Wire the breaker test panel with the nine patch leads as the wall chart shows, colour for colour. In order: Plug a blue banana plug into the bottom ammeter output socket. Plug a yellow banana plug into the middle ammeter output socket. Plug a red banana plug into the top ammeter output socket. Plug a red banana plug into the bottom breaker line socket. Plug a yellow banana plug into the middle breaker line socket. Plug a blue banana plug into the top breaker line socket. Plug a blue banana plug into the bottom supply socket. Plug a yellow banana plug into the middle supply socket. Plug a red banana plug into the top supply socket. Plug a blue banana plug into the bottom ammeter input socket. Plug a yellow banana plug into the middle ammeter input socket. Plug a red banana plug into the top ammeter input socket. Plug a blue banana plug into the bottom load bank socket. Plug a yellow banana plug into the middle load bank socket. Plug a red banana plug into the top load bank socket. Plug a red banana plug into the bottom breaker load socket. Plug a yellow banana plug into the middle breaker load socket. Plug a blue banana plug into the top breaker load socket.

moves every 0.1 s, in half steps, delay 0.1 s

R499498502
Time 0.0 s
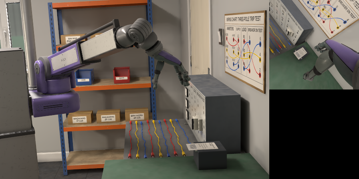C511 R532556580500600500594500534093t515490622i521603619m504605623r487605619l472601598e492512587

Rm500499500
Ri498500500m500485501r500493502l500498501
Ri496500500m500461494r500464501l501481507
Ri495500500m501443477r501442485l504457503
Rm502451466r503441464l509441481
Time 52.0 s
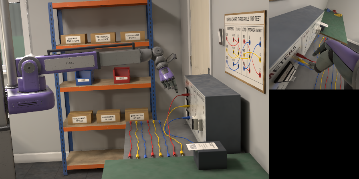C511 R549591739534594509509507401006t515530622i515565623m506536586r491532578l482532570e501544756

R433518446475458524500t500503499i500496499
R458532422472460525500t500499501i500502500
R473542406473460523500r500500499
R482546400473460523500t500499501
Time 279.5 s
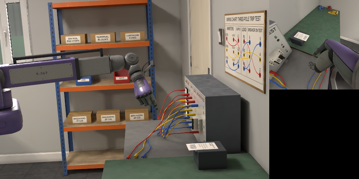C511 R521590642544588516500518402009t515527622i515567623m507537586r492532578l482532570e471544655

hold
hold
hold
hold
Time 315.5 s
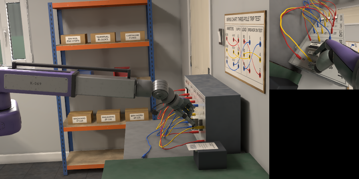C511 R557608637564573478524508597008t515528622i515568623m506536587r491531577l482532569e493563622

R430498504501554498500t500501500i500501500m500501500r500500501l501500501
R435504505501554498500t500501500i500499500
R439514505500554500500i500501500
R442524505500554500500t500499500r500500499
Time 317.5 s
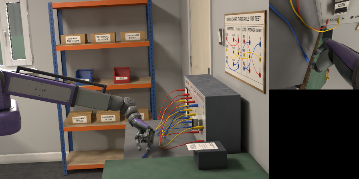C511 R506637638480575437596504474005t515530622i516564623m506537587r492531578l482532570e466588665

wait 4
R499500497
hold
hold
hold
R500512500500502500500
R502528501498504499500t500501501i500498500
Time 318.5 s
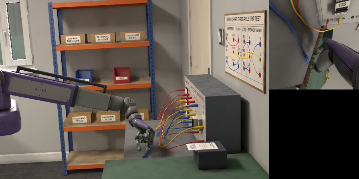C511 R506637637480574437596504473005t515530622i516565623m506537587r492531578l482532570e466589665

R502532501t500502500
R500524500t500507498i501493499m500499497r500499497l500500498
R498514499t500501500i500499500m500499500r500500499l500501501
Ri500501500m500500501
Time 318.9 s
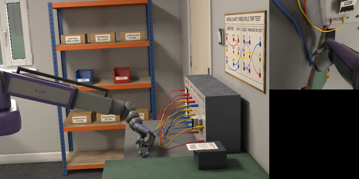C511 R506643638479574436596503472000t515534621i516560622m506536585r492531577l482532569e467594666

Rr500500501
Rt500501500i500498499
Rt500505500i501495499
Ri500498500
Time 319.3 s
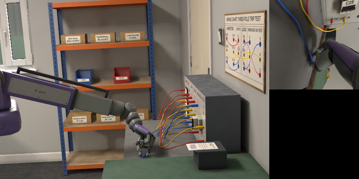C511 R506644638479574436596503472000t515533622i516560622m506536587r492531578l482532571e467594666

Rt500501500i499508501
Rt500504498i499503500m500499499r500500498l501500499
Rt501509497i501497499m500498496r500499496l501499496
Rt501510497i501492498m500498496r500499496
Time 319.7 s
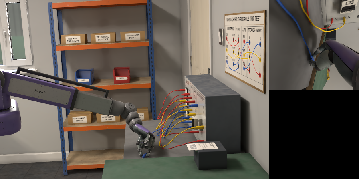C511 R506644638479574436596503472000t515537621i516563622m506536586r492531578l482532570e467594666

Rm500498496r500499496l502499496
Rm500498496r500499496l502499496
Ri501494499m501498496r500499496
Rm501499496r500499496l501499496
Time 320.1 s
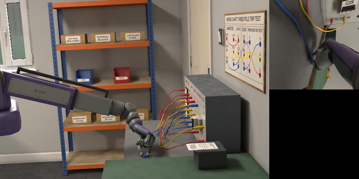C511 R506644638479574436596503472000t515539621i516562622m506534582r492530573l483531564e467594666

Rm500499496r500499496
Rm500499496r500499496l500500498
Rm500499496r500499496l500501499
R497492501m500499496l500501499
R493482503501498498500
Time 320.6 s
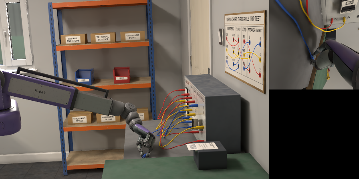C511 R506643638479574436596503472000t515539621i516562622m507533576r492528568l483531559e467594666

R482480512500494493500m500500497r500501498
R466488526499490487500
R455498535497486483500
R452500536498486482500r499500497
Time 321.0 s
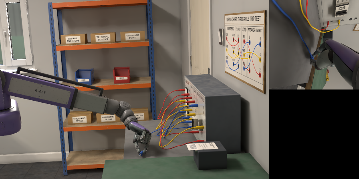C511 R501641643489575435597495478000t515539621i516562622m507533573r492529567l483531559e457593669

R452502536498486482500
R452502536498486482500
R452502536498484482500
R452502536498484482500
